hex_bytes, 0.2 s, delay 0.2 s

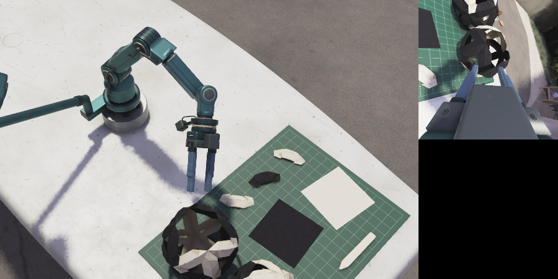R -26 1126 671, -8 58 -81, -73 -59 -35, 47. Camera 2027, 0 81 59, 100 0 0

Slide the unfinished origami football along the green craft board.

7FE80D7FF80080080069C
